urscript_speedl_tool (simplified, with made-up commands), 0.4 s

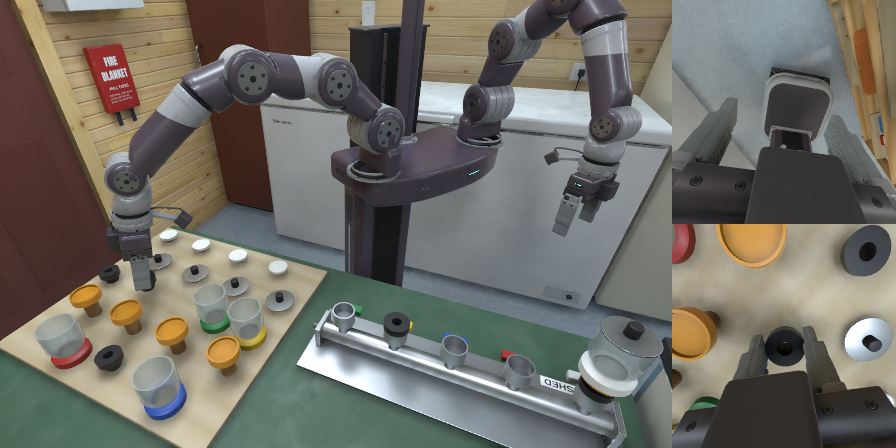R -404 477 548, -15 98 -8, -45 0 89, 39. L 533 442 675, 0 100 0, -86 0 -51, 94. Base. Camera 537, -1 54 84, 100 2 0

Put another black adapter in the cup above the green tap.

right: speedl(in_tool([-0.128, -0.156, -0.160, 0.09, 0.01, -0.46]), a=5)
right: rq_move(176)
left: speedl(in_tool([0.000, 0.000, 0.000, 0.00, 0.00, 0.00]), a=5)
left: rq_move(0)
set_base([0.000, 0.000, 0.000])
